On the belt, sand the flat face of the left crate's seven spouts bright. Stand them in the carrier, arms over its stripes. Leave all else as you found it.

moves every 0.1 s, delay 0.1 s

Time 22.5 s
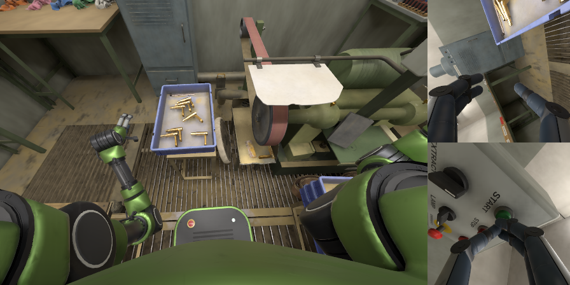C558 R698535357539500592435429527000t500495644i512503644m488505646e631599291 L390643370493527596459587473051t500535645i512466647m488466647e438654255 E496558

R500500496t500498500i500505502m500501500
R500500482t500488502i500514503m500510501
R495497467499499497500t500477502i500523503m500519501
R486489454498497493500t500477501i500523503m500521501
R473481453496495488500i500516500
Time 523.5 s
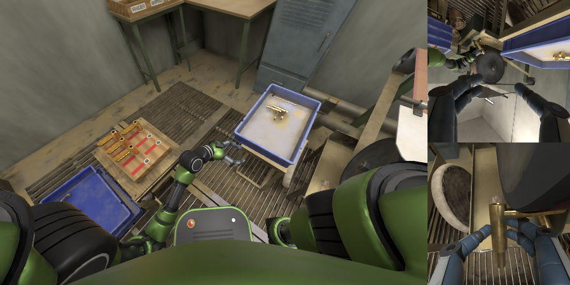C559 R660700288544574550577497436020t500481645i512519646m488518646e563658249 L531649326594535501497504600052t500535645i512466646m488466647e442658235 E496558

hold
Rt500528487i500471485m500475489
hold
hold
R500497500500499500500
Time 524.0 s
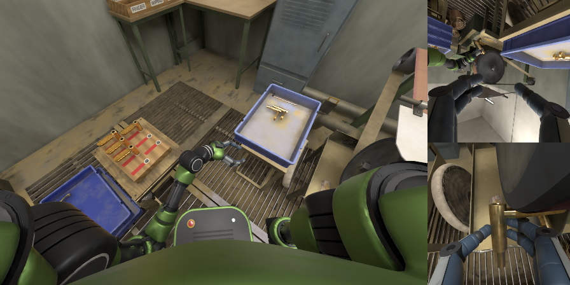C559 R660700288544574550577497436020t500481645i512519646m488518646e563658249 L531649326594535501497504600052t500535645i512466646m488466647e442658235 E496558

R500497500501499500500
R500497500501498501500
hold
R500496499
hold
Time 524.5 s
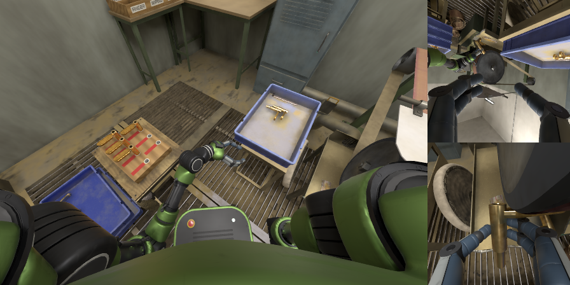C559 R660701289542575552578499438020t500481645i512519646m488518646e564658249 L531649326594535501497504600052t500535645i512466646m488466647e442658235 E496558

hold
hold
hold
hold
hold
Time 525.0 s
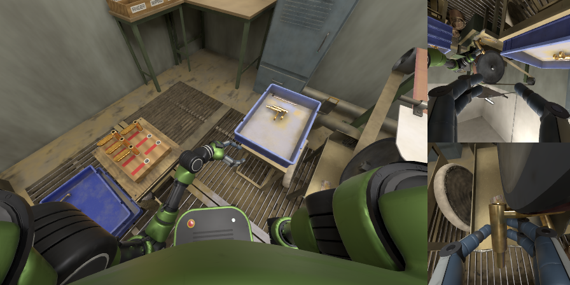C559 R660700288542575552578499438020t500481645i512519646m488518646e565658249 L531649326594535501497504600052t500535645i512466646m488466647e442658235 E496558

hold
hold
hold
hold
hold
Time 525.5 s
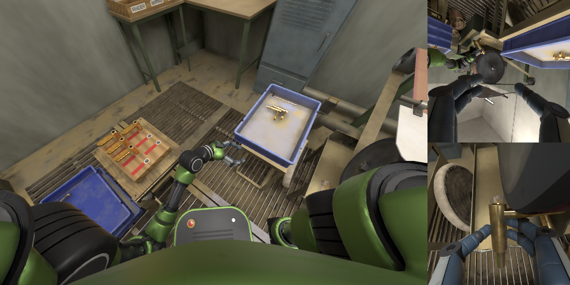C559 R660700288542575552578499438020t500481645i512519646m488518646e565658249 L531649326594535501497504600052t500535645i512466646m488466647e442658235 E496558

hold
hold
hold
hold
hold
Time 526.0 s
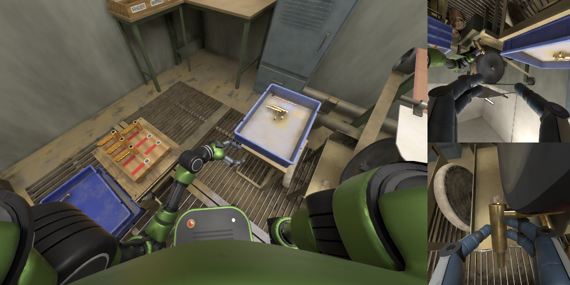C559 R660700288542575552578499438020t500481645i512519646m488518646e565658249 L531649326594535501497504600052t500535645i512466646m488466647e442658235 E496558

hold
hold
hold
hold
hold
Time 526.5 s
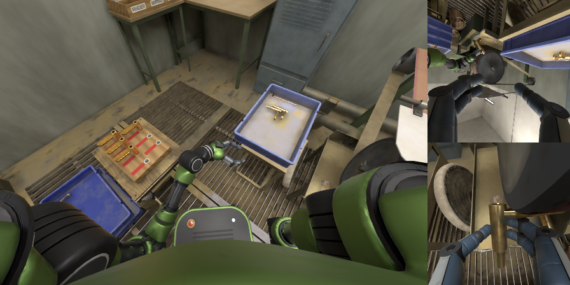C559 R660700288542575552578499438020t500481645i512519646m488518646e565658249 L531649326594535501497504600052t500535645i512466646m488466647e442658235 E496558

hold
hold
hold
hold
hold
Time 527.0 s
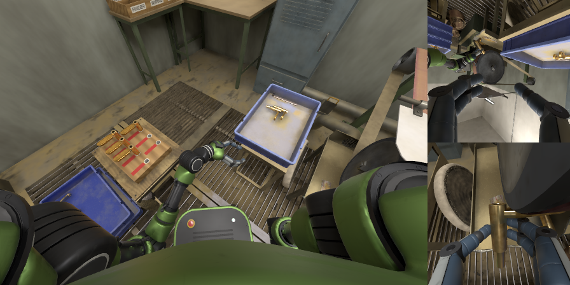C559 R660700288542575552578499438020t500481645i512519646m488518646e565658249 L531649326594535501497504600052t500535645i512466646m488466647e442658235 E496558

hold
hold
hold
hold
hold
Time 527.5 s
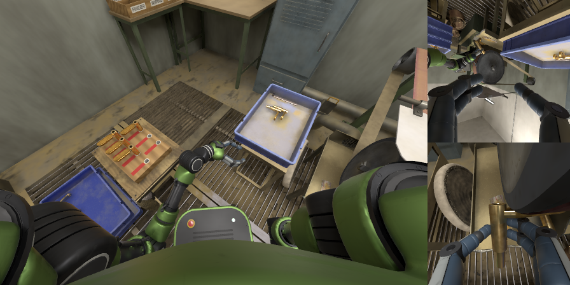C559 R660700288542575552578499438020t500481645i512519646m488518646e565658249 L531649326594535501497504600052t500535645i512466646m488466647e442658235 E496558

hold
hold
hold
hold
hold
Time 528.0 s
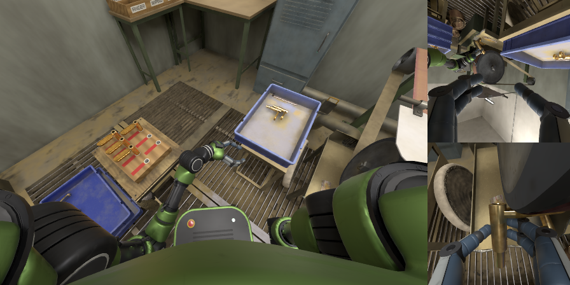C559 R660700288542575552578499438020t500481645i512519646m488518646e565658249 L531649326594535501497504600052t500535645i512466646m488466647e442658235 E496558

hold
hold
hold
hold
hold
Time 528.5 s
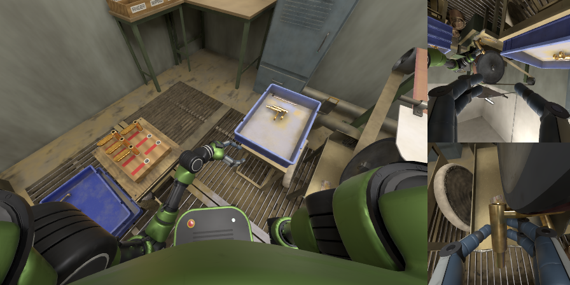C559 R660700288542575552578499438020t500481645i512519646m488518646e565658249 L531649326594535501497504600052t500535645i512466646m488466647e442658235 E496558

hold
hold
hold
hold
hold
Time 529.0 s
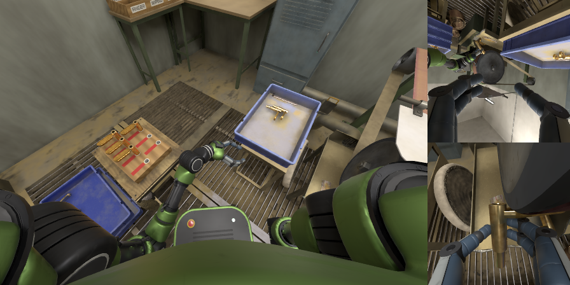C559 R660700288542575552578499438020t500481645i512519646m488518646e565658249 L531649326594535501497504600052t500535645i512466646m488466647e442658235 E496558

hold
hold
hold
R499497499
R498498498
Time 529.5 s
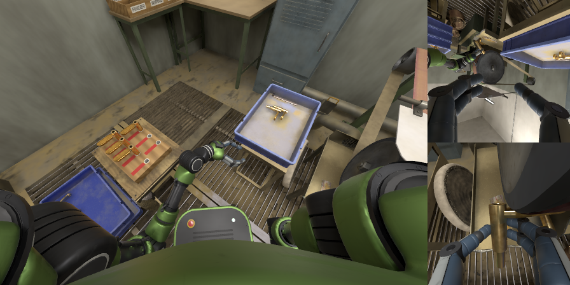C559 R660700288542575552578499438020t500481645i512519646m488518646e565658249 L531649326594535501497504600052t500535645i512466646m488466647e442658235 E496558

R496500496
R496501496
hold
hold
hold
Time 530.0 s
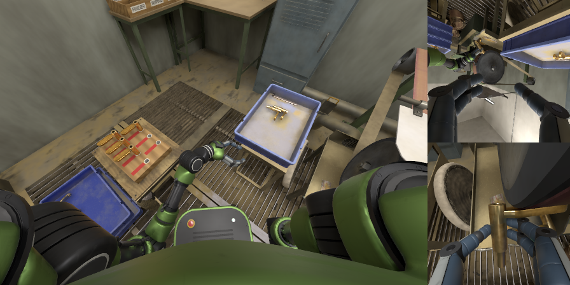C559 R660701288542574552578499438020t500481645i512519646m488518646e564658249 L531649326594535501497504600052t500535645i512466646m488466647e442658235 E496558

hold
hold
R489505496 L498499502501499501500
R476512496t500525489i500473486m500478491 L497499504503498503500
R459515504t500523491i500475487m500480492 L496499507505497506500
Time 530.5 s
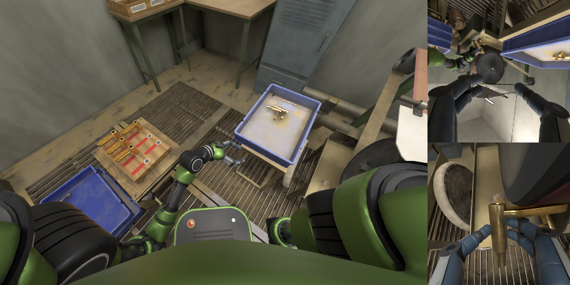C559 R659702287542575552578499438020t500481645i512519646m488518646e564658249 L530649326593536502497503600052t500535645i512466646m488466647e442658235 E496558

R448514515t500522492i500476488m500481493 L496499508507496508500
R449510522496497496500t500521492i500477489m500482493 L495499509508495509500
R458505522493493493500i500478490m500483494 L494499509509495510500
R472499518489489489500t500521492i500479490m500484494 L494499508509495510500
R484496512486486487500 L493499508509495510500
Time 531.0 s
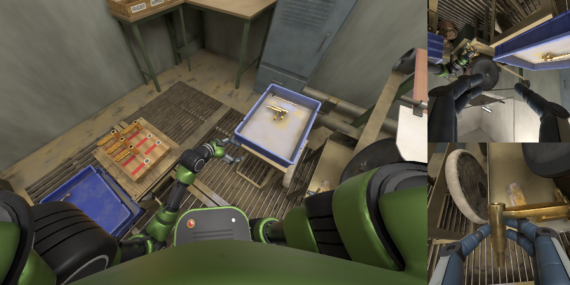C559 R642707293543575550580493441021t500480646i512518645m488518646e547658248 L529649329589545511492493599052t500535645i512466646m488466647e443658236 E496558

R493494508485484485500 L493499507509494510500
R498492505485484484500t500520492i500480490m500485494 L493499506509494510500
R500490505485484484500 L492500505509494510500
R501489505485484484500i500480491 L492500504508495510500
R502487505485483484500 L491501504508495510500
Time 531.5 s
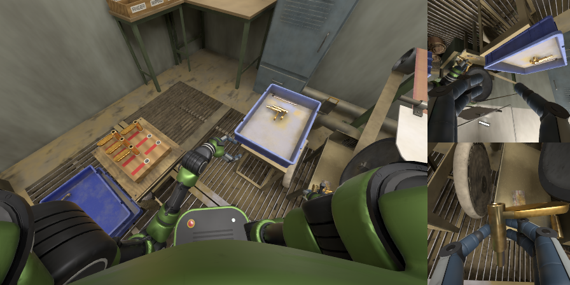C559 R640705296549575544586467462021t500480646i512518645m488518646e544658246 L526650333581554523486480597052t500535645i512466646m488466647e442658236 E496558

R503486505485483485500 L491501503508495510500
R504484506486483485500 L491501503509494511500
R504483507486483484500 L491501502509494511500
R504482508486483484500 L490501502509494511500
R504481509486482484500 L489501501508495510500
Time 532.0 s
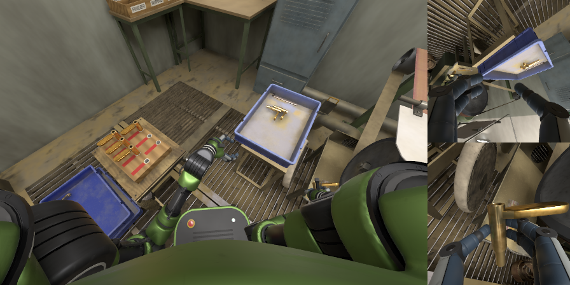C559 R641701298554573542583445490021t500480646i512518645m488518646e545658245 L523650334570562535483468593052t500535645i512466646m488466647e441658235 E496558

R503480510486482485500 L489501501508495510500
R503478511487482485500 L489501501508495510500
R503477513487482485500 L488502501508495510500
R503476514487482484500 L488502501509494510500
R502475516487482484500 L488502501509495510500
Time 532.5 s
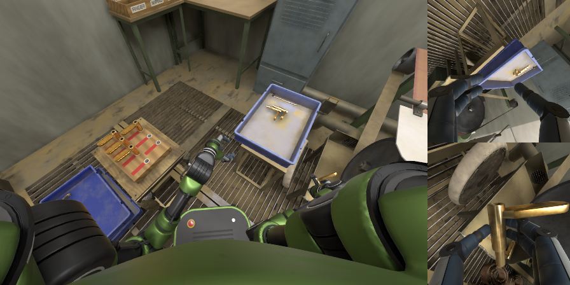C559 R643693303558569542569430520021t500480646i512518645m488518646e546658245 L518651335559567546482456588052t500535645i512466646m488466647e439658234 E496558

R500474517487481485500 L488502502509495510500
R499473519487481485500i500481492 L488502502508495511500
R497473520488481486500 L487502503508495511500
R496472522488481486500 L487502503509494511500
R494471524488480486500 L488502503509495510500
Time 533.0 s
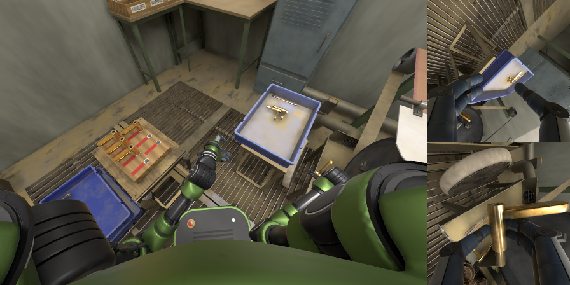C559 R643684310561565545546425547021t500479646i512518645m488518646e549658245 L514652337546569557484444581052t500535645i512466646m488466647e437658232 E496558

R492471527489480486500 L488502503509495510500
R489471529489479487500 L488501504509495510500
R486471531490479487500 L488501505509495510500
R484471534490478488500 L488501505509495510500
R480472536491477489500 L489501506509495510500
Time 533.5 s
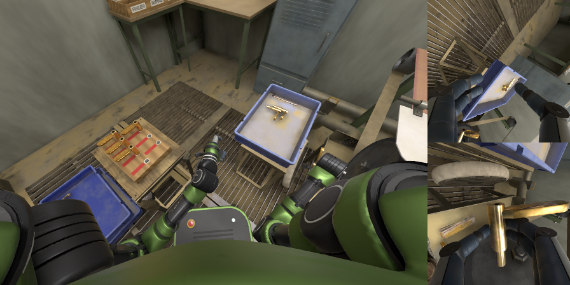C559 R640674321558562552516428567021t500479646i512518645m488518646e553658247 L509653339532567567487433573052t500535645i512466646m488466647e436657231 E496558

R477473539491476490500 L489501506509495510500
R472474541492476491500 L489501507509495510500
R468476542493476492500 L489500508509495510500
R465478544494475493500 L490500508509495510500
R462480544494474494500 L490500509509495510500
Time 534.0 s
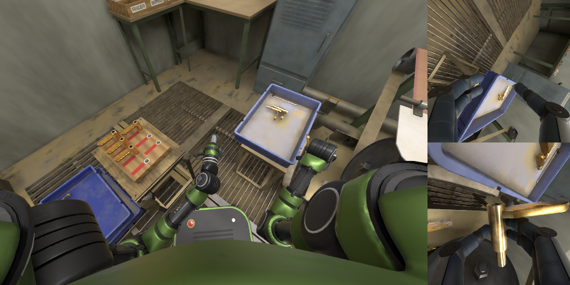C559 R630664337548562562485436576021t500479646i512518645m488518646e557658252 L504654342519562577492423564052t500535645i512466646m488466647e435657231 E496558

R459482545494474495500i500482492 L491499509509495511500
R455485545495474496500 L491499510508495510500
R453486545495474497500 L492499511508495510500
R450488544495473498500 L492499512509495510500
R449489543495473499500 L492499512509495510500
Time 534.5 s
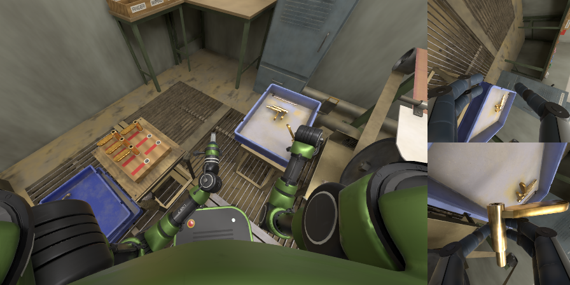C559 R613659355530565570456444570021t500479646i512518645m488518646e560658259 L501654346505554584499416555052t500535645i512466646m488466647e436658232 E496558

R447491542495473500500 L493498513509495511500
R445493541495474500500 L493498513509495511500
R444493540496474500500 L493498515509495511500
R442495539495474500500t500522491i500483493 L493498515509495510500
R442495537495474501500 L494497516508495510500
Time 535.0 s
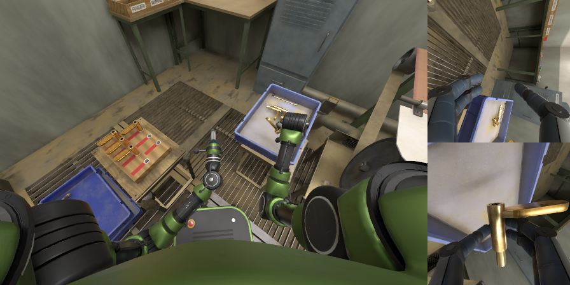C559 R592657371505570571433450555021t500479646i512518645m488518646e560656269 L498653351492544589509411545052t500535645i512466646m488466647e439658234 E496558

R440496536495474501500 L494497517508495510500
R439497535494474501500 L495497518508495511500
R438497534494474501500 L494496519508495511500
R437497532493474502500 L494496520508495511500
R436498531493474502500 L494495521508495510500
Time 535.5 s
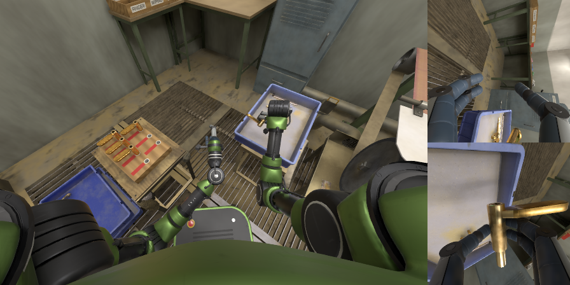C559 R568657385482576563418453533021t500480646i512518645m488518646e558652281 L495652358481533593519409536052t500535645i512466646m488466647e443658238 E496558

R436498529493475502500 L494496522508495511500
R435498528492475501500 L494495523508495511500
R434498527492475501500 L494495524507494511500
R434498525491475501500 L494494525507494511500
R434498523490475501500 L493494526507494511500
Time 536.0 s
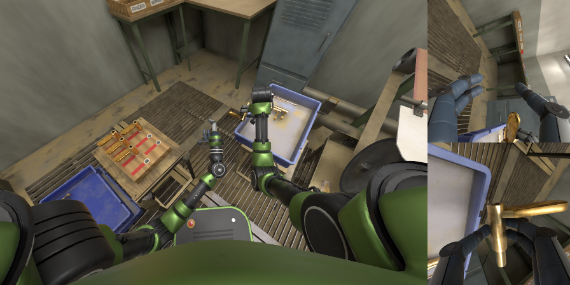C559 R543657396462581544412454509021t500480646i512518645m488518646e553646295 L493650367470520593530409529052t500535645i512466646m488466647e448658243 E496558

R434497521489476501500 L494494524506495510500
R434497519489476501500 L494495521505496508500
R434496517488477501500 L496496514
R436495514487477500500 L497497507502499503500
R438493510486477499500 L499498502
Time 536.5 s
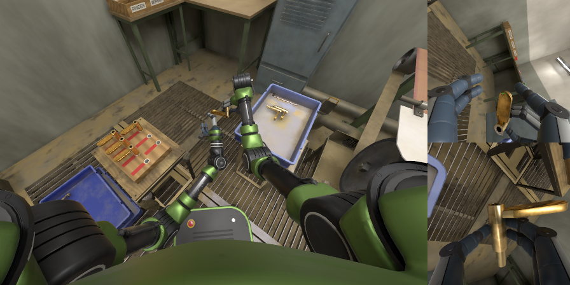C559 R518657403452586517413453488021t500480646i512518645m488518646e545634310 L491648376463510592538411525052t500535645i512466646m488466647e453657250 E496558

R441492506485478498500
R444490501484479498500
R449489497483480497500
R458488492484483497500
R469488490487486497500
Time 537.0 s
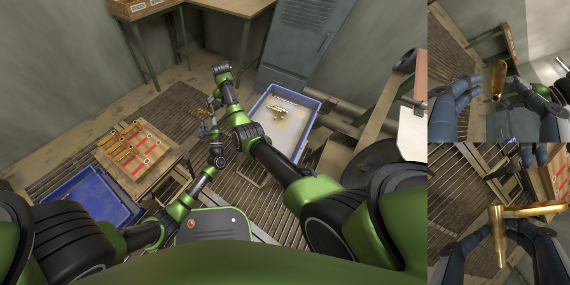C559 R496655404454587485417451473021t500480646i512518645m488518646e533614325 L491648376463509592539411524052t500535645i512466646m488466647e453657250 E496558

R481491491491491498500
hold
hold
R500497498
hold
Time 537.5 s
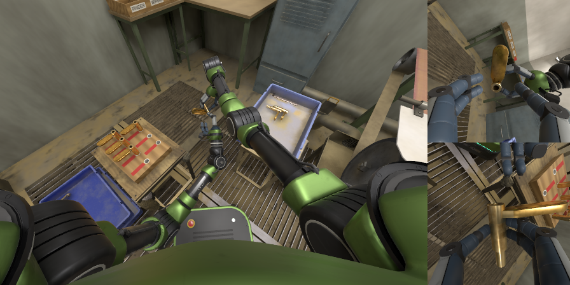C559 R490653402458586472418451470021t500480646i512518645m488518646e527600330 L491648376463509593539411524052t500535645i512466646m488466647e453657250 E496558

hold
hold
hold
R501498498
hold
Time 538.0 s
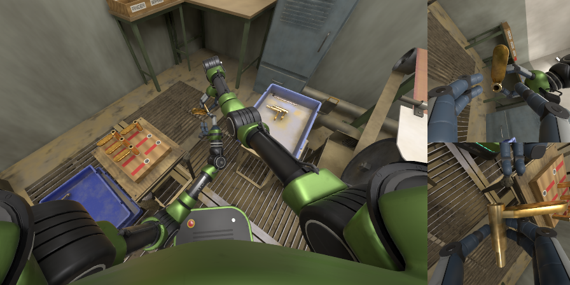C559 R489653402458586472418451470021t500480646i512518645m488518646e527600330 L491648376463509593539411524052t500535645i512466646m488466647e453657250 E496558

Ri500484494
R501497498
hold
hold
hold
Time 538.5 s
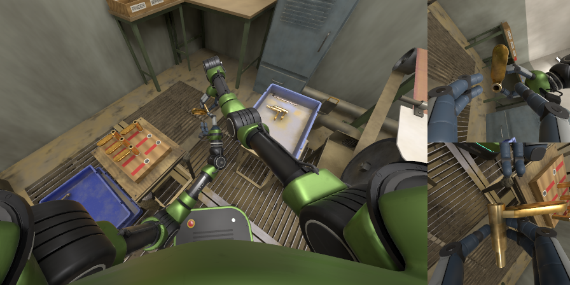C559 R490653401458586472418451470021t500480646i512518645m488518646e527601330 L491648376463509593539411524052t500535645i512466646m488466647e453657250 E496558

hold
hold
hold
hold
hold
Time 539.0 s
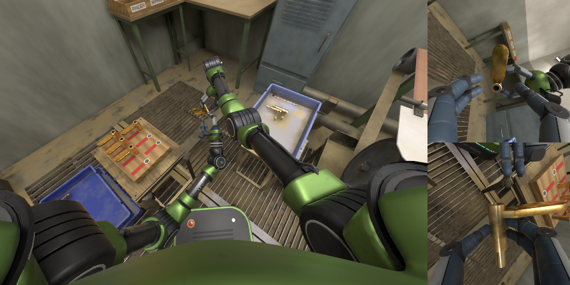C559 R490653401458586472418451470021t500480646i512518645m488518646e527601330 L491648376463509593539411524052t500535645i512466646m488466647e453657250 E496558

hold
hold
hold
hold
hold
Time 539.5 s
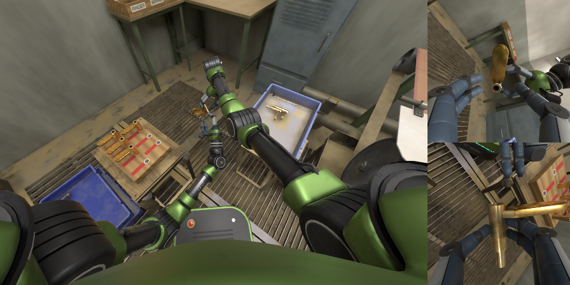C559 R490653401458586472418451470021t500480646i512518645m488518646e527601330 L491648376463509593539411524052t500535645i512466646m488466647e453657250 E496558

hold
hold
hold
hold
hold
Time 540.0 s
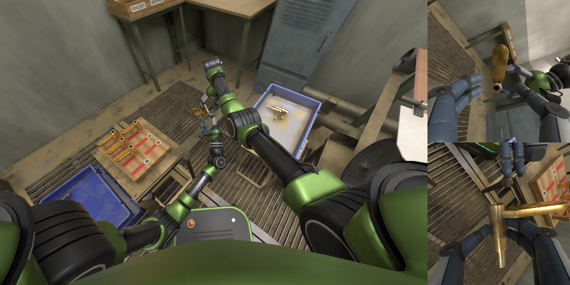C559 R490653401458586472418451470021t500480646i512518645m488518646e527601330 L491648376463509593539411524052t500535645i512466646m488466647e453657250 E496558

hold
hold
hold
hold
hold
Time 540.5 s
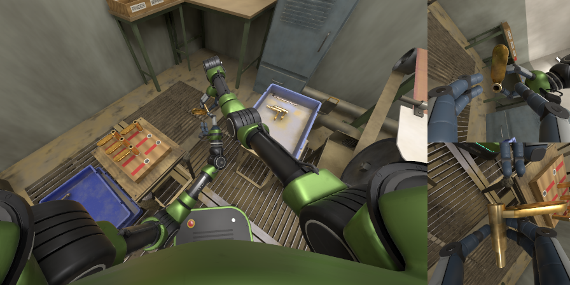C559 R490653401458586472418451470021t500480646i512518645m488518646e527601330 L491648376463509593539411524052t500535645i512466646m488466647e453657250 E496558

Rt500522490
hold
hold
hold
hold
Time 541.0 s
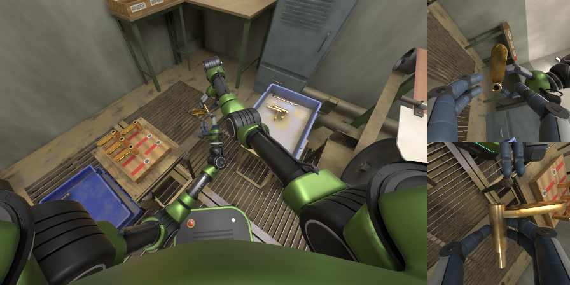C559 R490653401458586472418451470021t500481645i512519646m488518646e527601330 L491648376463509593539411524052t500535645i512466646m488466647e453657250 E496558

hold
hold
hold
hold
hold
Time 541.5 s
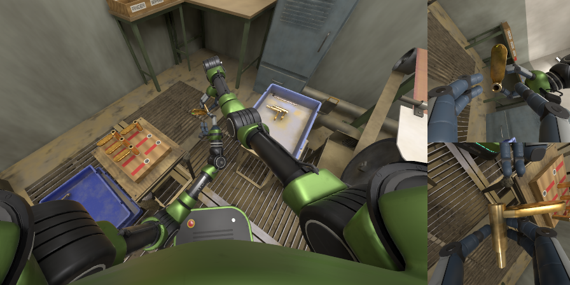C559 R490653401458586472418451470021t500481645i512519646m488518646e527601330 L491648376463509593539411524052t500535645i512466646m488466647e453657250 E496558

hold
hold
hold
hold
hold
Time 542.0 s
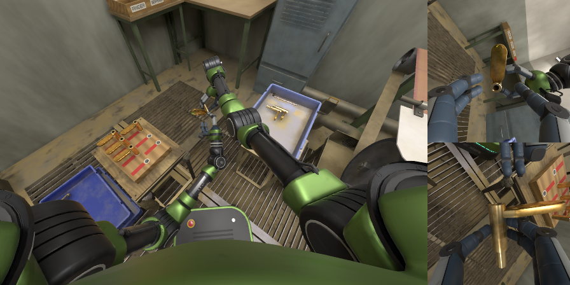C559 R490653401458586472418451470021t500481645i512519646m488518646e527601330 L491648376463509593539411524052t500535645i512466646m488466647e453657250 E496558

hold
hold
hold
L497502506502501500500
L494505514503501501500
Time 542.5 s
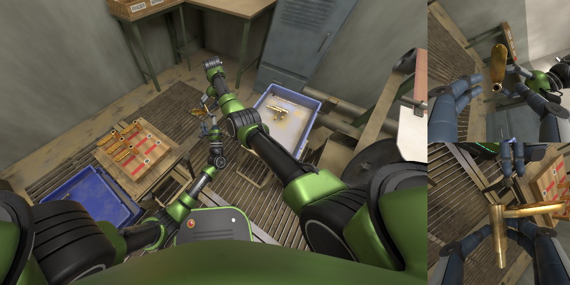C559 R490653401458586472418451470021t500481645i512519646m488518646e527601330 L491648376463509593539411524052t500535645i512466646m488466647e453657250 E496558

L490507523504501501500
L489506528504501501500
L489504528503501500500
L490502526
L492500519
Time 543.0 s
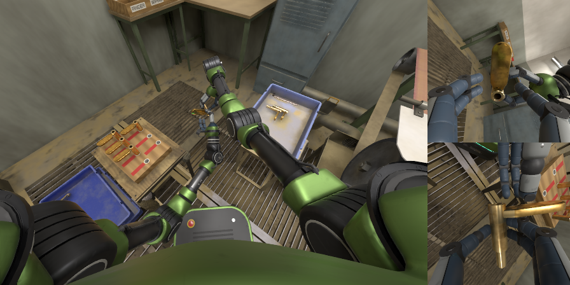C559 R490653401458586472418451470021t500481645i512519646m488518646e527601330 L487650385464504593540411519052t500535645i512466646m488466647e455656255 E496558

L495500513
L497500507
hold
hold
hold
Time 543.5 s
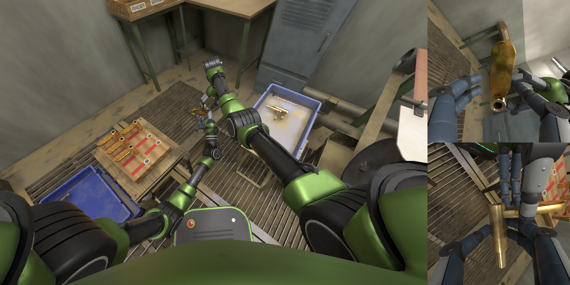C559 R490653401458586472418451470021t500481645i512519646m488518646e527601330 L485651390464504593540410519052t500535645i512466646m488466647e456656259 E496558

hold
hold
hold
L501498499
hold
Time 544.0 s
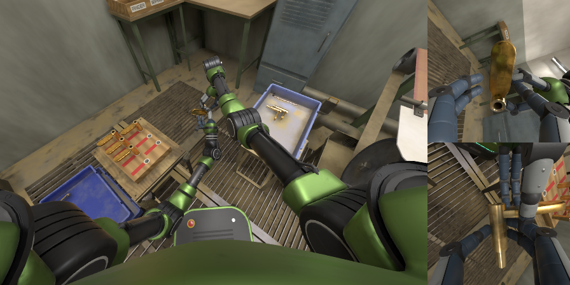C559 R490653401458586472418451470021t500481645i512519646m488518646e527601330 L485651390464504593540410519052t500535645i512466646m488466647e456656259 E496558

hold
hold
Lt500497500i500503500m500504500
Lt500495500i500505500m500505500
Lt500495500m500505500
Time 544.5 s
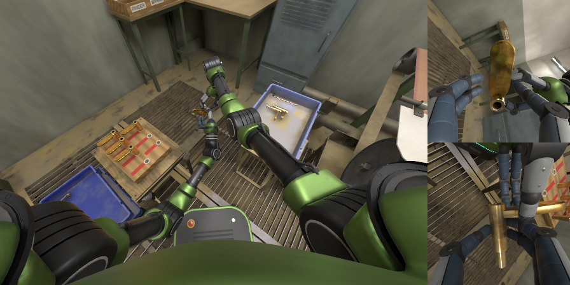C559 R490653401458586472418451470021t500481645i512519646m488518646e527601330 L486650390464504593540410519049t500534646i512467646m488467647e456656259 E496558

Lt500495500i500505500m500506500
Lt500495500i500505500m500506500
Lt500495500m500506500
Lt500495500i500504500m500506500
Lt500495500i500504500m500506500
